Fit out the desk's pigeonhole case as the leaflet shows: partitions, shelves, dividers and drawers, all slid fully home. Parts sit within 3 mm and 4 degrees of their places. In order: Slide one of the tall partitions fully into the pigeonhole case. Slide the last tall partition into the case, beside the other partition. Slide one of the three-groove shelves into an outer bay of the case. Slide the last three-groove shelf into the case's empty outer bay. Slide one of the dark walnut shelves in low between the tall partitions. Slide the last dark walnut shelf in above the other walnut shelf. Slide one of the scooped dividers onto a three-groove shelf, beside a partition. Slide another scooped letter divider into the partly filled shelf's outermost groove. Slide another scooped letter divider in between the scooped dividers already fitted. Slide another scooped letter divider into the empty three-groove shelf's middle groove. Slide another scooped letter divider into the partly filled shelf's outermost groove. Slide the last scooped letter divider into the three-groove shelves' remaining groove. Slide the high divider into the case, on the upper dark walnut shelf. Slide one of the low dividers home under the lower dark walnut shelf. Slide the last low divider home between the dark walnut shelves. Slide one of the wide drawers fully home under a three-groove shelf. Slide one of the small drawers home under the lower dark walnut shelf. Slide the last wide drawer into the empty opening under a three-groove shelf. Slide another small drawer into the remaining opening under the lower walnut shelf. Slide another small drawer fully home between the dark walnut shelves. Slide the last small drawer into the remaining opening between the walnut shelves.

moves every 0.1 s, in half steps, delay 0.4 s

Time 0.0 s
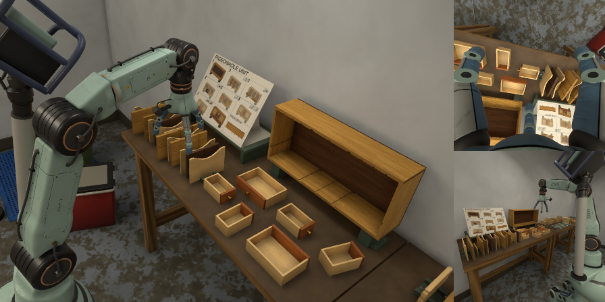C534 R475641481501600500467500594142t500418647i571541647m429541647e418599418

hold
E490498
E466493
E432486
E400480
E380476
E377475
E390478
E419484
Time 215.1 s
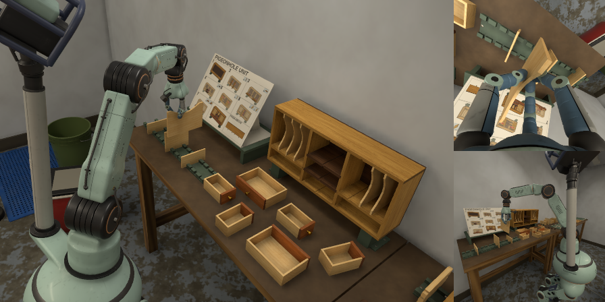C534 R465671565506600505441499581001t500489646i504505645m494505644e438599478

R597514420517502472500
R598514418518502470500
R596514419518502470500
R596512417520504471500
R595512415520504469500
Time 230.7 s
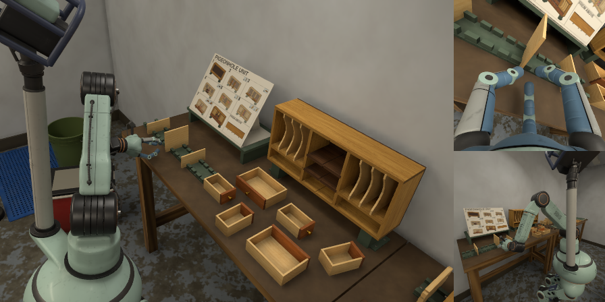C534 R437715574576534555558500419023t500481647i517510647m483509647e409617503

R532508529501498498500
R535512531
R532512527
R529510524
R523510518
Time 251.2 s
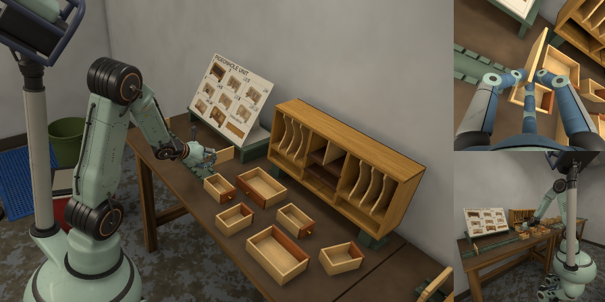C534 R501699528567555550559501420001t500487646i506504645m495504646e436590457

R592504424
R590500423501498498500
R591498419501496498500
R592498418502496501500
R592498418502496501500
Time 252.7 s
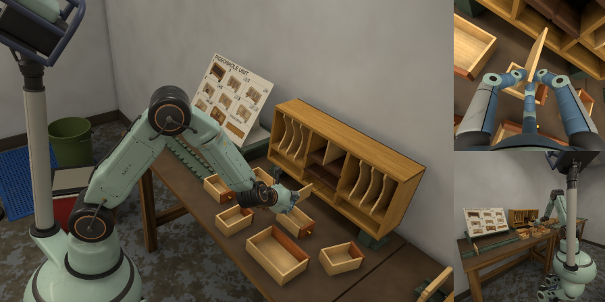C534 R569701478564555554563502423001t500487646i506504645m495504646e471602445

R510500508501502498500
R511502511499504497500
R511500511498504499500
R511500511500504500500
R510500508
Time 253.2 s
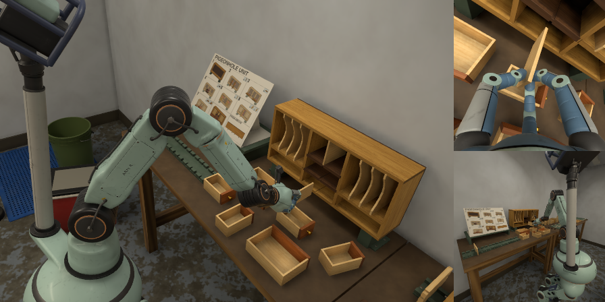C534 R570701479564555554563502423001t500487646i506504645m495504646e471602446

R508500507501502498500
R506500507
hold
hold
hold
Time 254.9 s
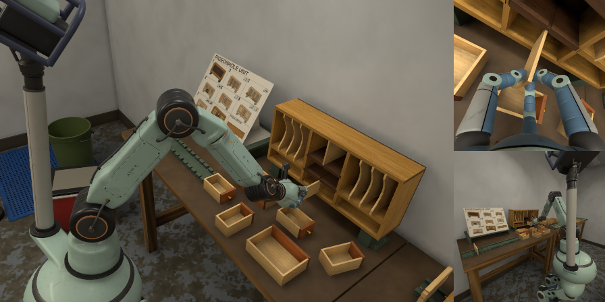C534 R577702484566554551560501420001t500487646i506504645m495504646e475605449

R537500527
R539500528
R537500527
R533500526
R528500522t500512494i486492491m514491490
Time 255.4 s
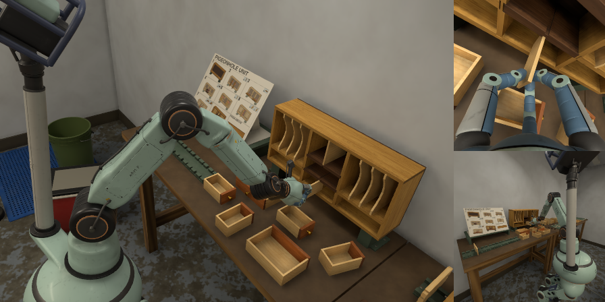C534 R582702488566554551560501420001t500487646i506504645m495504646e477608450

R518502514t500504498i495497497m505497497
Rt500499500i501500500m499501500
Rt500497500i503501500m497501500
Rt500495500i504502500m496502500
R500500500t500493500i508504500m491504500
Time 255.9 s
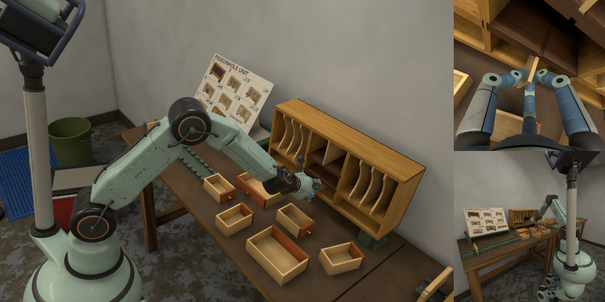C534 R592702495567554551560501420001t500487646i506504645m495504646e482613453

Ri509505501m490505500
Rt500499500i506503501m493503500
R496500499498500499500m496502501
R479504492496502500500
R462506483495502502500
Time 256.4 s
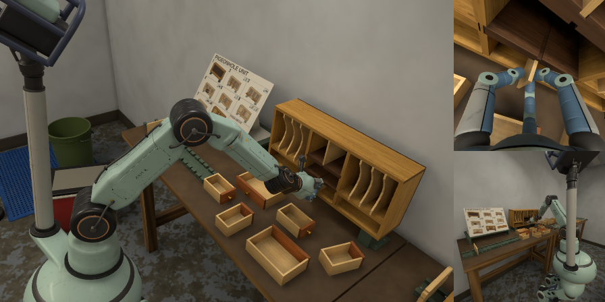C534 R592702495567554551560501420012t500481646i510506645m490506646e483614453

R456508481495502502500
R459508484
R476506491497500501500
hold
R500502500
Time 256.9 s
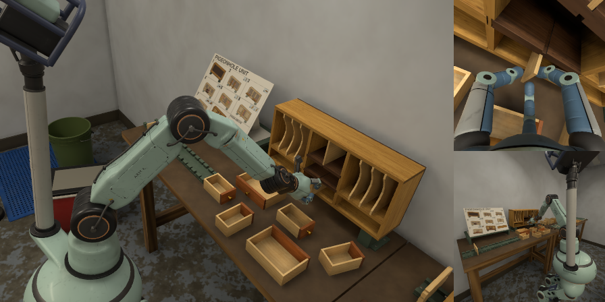C534 R588703494567556549560500420023t500480646i516510646m483510647e480611453

Rt500504501i496498501m504497500
hold
Rt500504500i496497500m505497500
Ri498499499m502499499
Rt500506498i493496497m507496497
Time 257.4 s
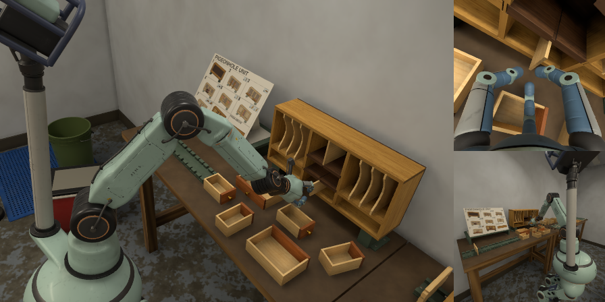C534 R582704491567557548559499419023t500480646i516510646m483510647e477609452

Rt500504500i498499500m502499500
Rt500505498i493496497m507496497
Rt500499501i501501501m499501501
R504500501t500499501
R515500512
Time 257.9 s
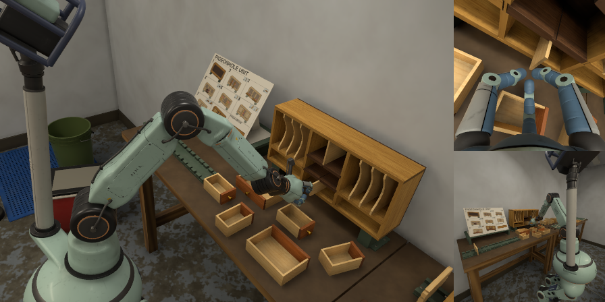C534 R582704491567557548559499419008t500487646i510506646m490506645e477609452

R528500522
R533500526
R530500522
R523498518
R516500513
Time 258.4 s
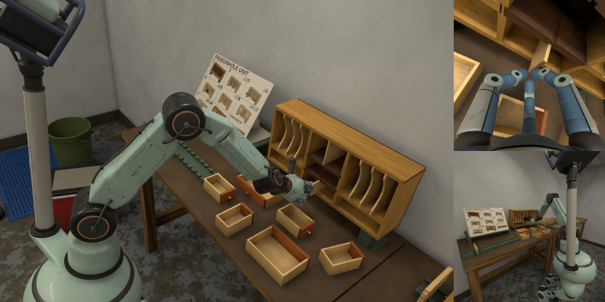C534 R585704493567557548559499419008t500488647i510506646m490506646e478609453

R513500509
R512500507
R507500505
Ri503501502
Ri505501502
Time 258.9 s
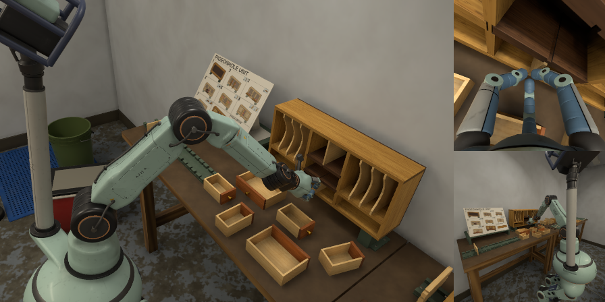C534 R591704498567557548559499419008t500488647i510506646m490506646e482614455

hold
R498502499i507501503
R478500485
R456498476t500494500i513504503m495503501
R429498500502498501500t500493500i507504500m494504500
R411500536504498501500i504503499
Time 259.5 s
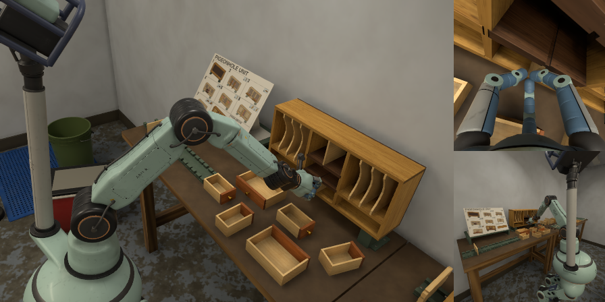C534 R592704498567557548559499419006t500488647i507506645m490506646e483615455

R407502563504498501500i500501499m497502500
R405504575504496501500
R404502577504496501500
R404500577504496501500
R406500577504498500500
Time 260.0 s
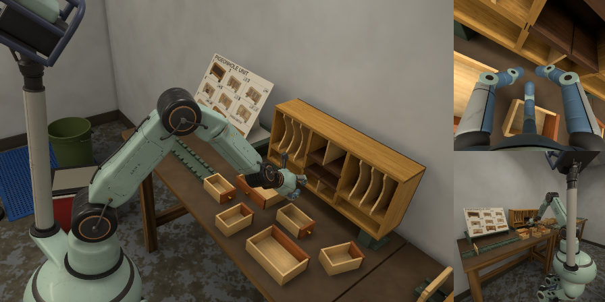C534 R575704501566556550560500420022t500481647i518509647m484509646e475608455

R406502577504498500500
R404502577504498501500
R404500577504498501500
R407502575504496500500
R404502577
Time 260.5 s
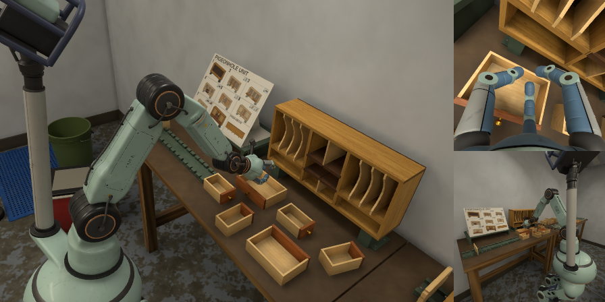C534 R549704523565554553562503422023t500481647i517509647m484510646e462602463

R403504574502498501500
R403506574
R401508573
R400508571
R399508568
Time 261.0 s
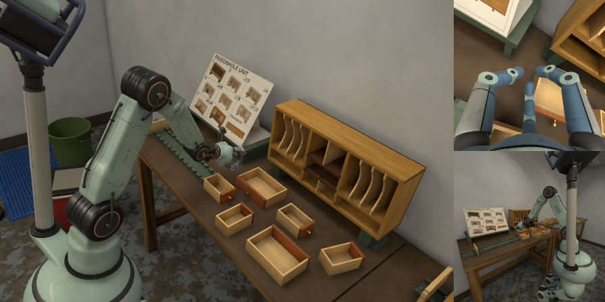C534 R522704545564552557564506423023t500481647i517509647m484510646e452600470

R399508568500500500500
R398510565
R396512565498502499500
R394512564496502499500
R392510563496502499500
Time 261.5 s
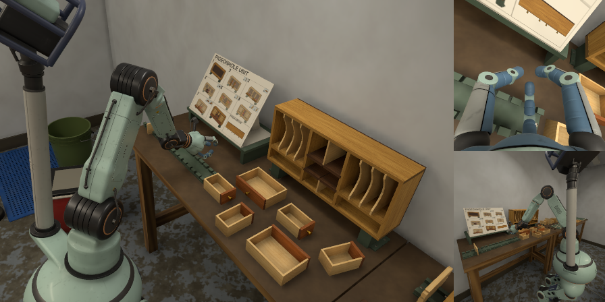C534 R494706565563553557564506423023t500481647i517509647m484510646e442601480

R395508560498504499500
R393508561497504501500
R393508561496502500500
R393506561496502499500
R393506561498502499500
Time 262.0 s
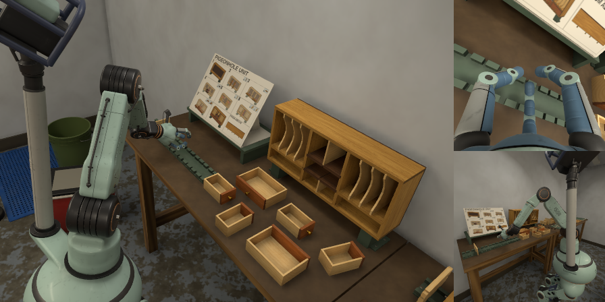C534 R465709583565553554562503422023t500481647i517509647m484510646e430608492

R393506560497502501500
R394506558497502503500
R401506552
R421504538499500502500
R446504524497498501500
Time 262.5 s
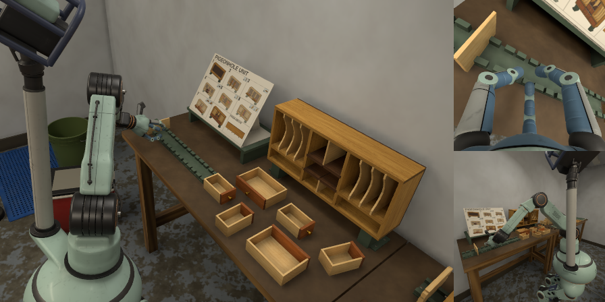C534 R435711599567555550559501419023t500481647i517509647m484510646e414619504

R472502513
hold
hold
hold
hold
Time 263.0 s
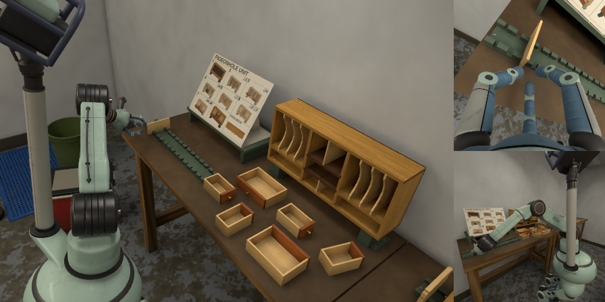C534 R413713610566557548559499419023t500481647i517509647m484510646e400631511

R518508515
R532518529502500501500
R535522531
R531520525
R524518520
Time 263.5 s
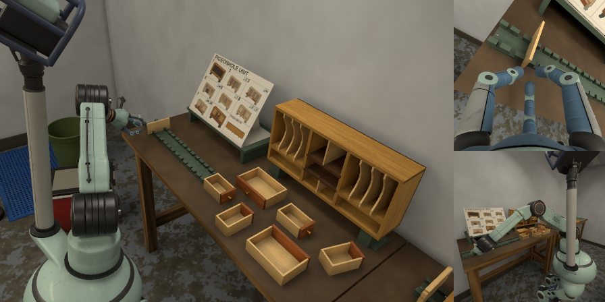C534 R413713611566557548559500419023t500481647i517509647m484510646e400632511

R521516517
R512512509
R504504501
hold
hold
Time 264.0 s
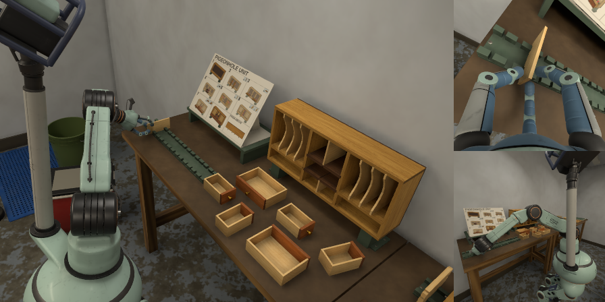C534 R422718618566557548559500419023t500481647i517509647m484510646e403638515

Rt500506500i495498500m504497500
hold
Rt500506500i495498500m504497500
Rt500506500i495497500m504497500
Rt500506500i495497500m504498500
Rt500500499i495497500m501500500
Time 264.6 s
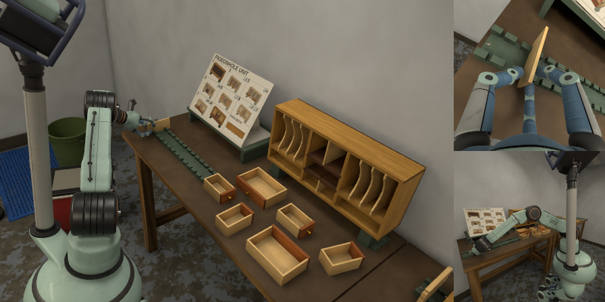C534 R423719618566557549559500419021t500482647i516509647m484509647e404640516

Ri494496499m500500499
Ri494495499
Rt500507498i495496497m505496498
Rt500514494i490493492m513492493
Rt500519491i484489487m519489488
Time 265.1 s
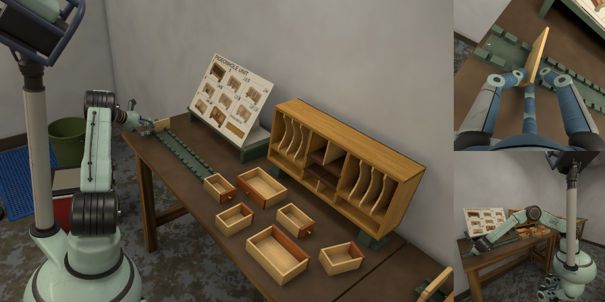C534 R423719618566557549559500419009t500488648i510507648m489507647e404640516

Rt500519490i484487486m517488488
R500498500m515488489
R500488500t500517490i485486487
R500474500t500517491i485486488
R497454497
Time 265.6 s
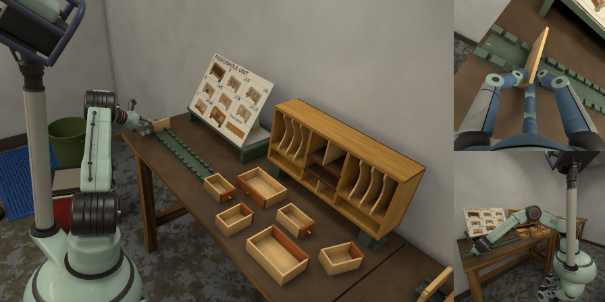C534 R423719618566557549559500419003t500489647i505506646m493506645e404640516

R493434495
R488410491i486486488m514487489
R489394485
R513402471497500501500
R547424456494500504500
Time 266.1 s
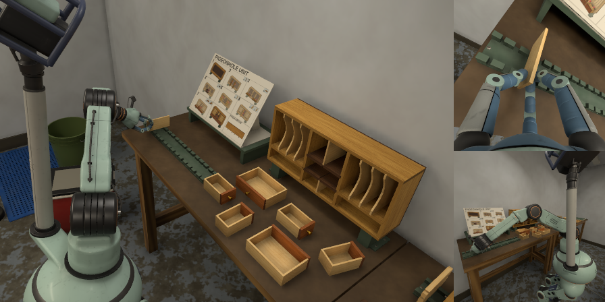C534 R423714618566557549559501419002t500489647i505505646m494505645e404636514

R575454443492500505500t500518490i487485488m513487489
R594480434491500507500
R602494426491500507500
R601496421491500507500
R599496420493500508500i487485489m512486490
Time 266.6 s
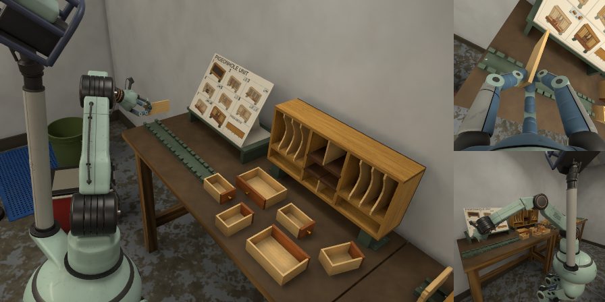C534 R426689612565559548559500420002t500489647i505505646m494505645e408619504

R597496422495500507500
R597496422495498507500
R597496422495498507500
R595496421496498505500i488484489
R594496418499498504500
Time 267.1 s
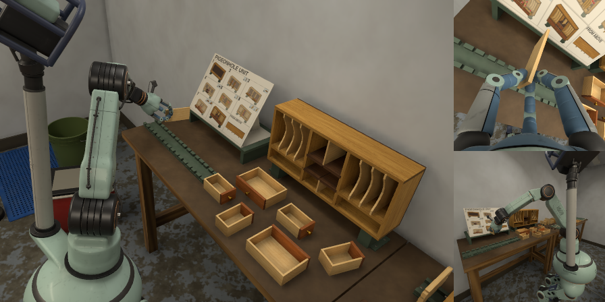C534 R452686591560566544560498420002t500489647i505505646m494505645e424603487

R594496416499498504500
R593496416
R591498415499500502500
R589498414501500503500t500519489i489484489m511486490
R587498414502500501500
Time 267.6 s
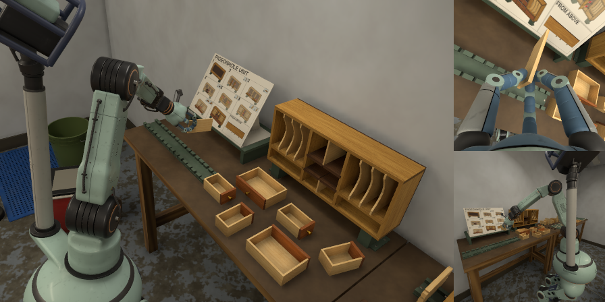C534 R479685569556571544563499422002t500489647i505505646m494505645e433593469

R586500411503500499500
R585500408
R584500410503502499500i490484490m510486491
R581500413504502495500
R579500413504500495500
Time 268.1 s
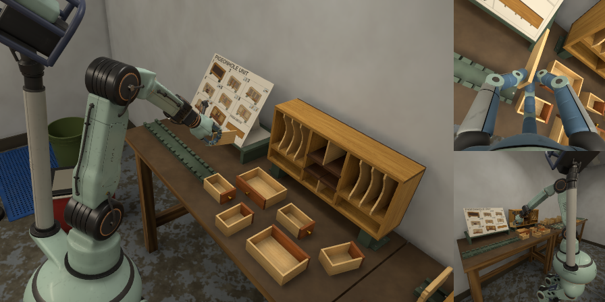C534 R504684545553572545564501423002t500488647i505505646m494505645e436589455

R576498414504500495500
R573500417504502495500
R573500417505502493500
R573500417505502493500i491484491m509485491
R572500414507502494500
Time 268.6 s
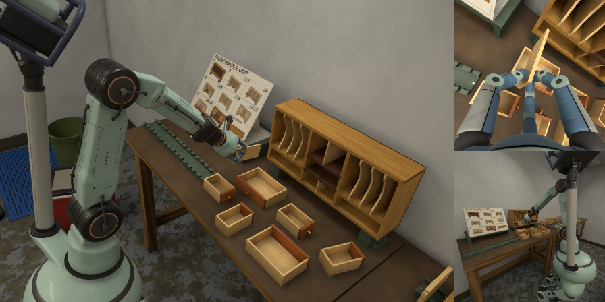C534 R527685520555569548564502423002t500488647i505505646m493505645e437588449

R571500416507500492500
R569502415506502490500
R566504418506502490500
R561502436505502491500
R556500461504502495500
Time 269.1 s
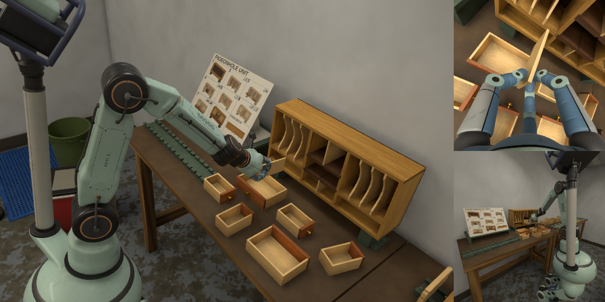C534 R547685496558563551564503423002t500488647i505504646m493504645e445590448

R547500490501502496500
R536500512
R520500514t500520488m508485491
hold
hold
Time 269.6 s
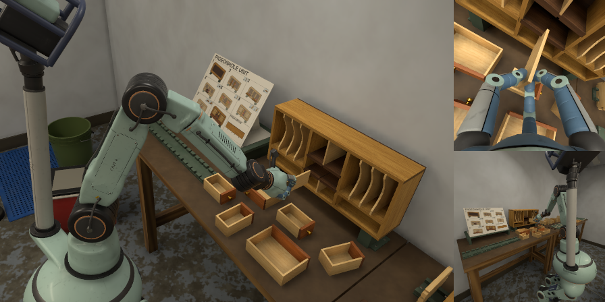C534 R564685477563556554564503423002t500488647i505504646m493504645e458594444

hold
R505502504
R510502508499500497500
R511500511
R511498511501500498500
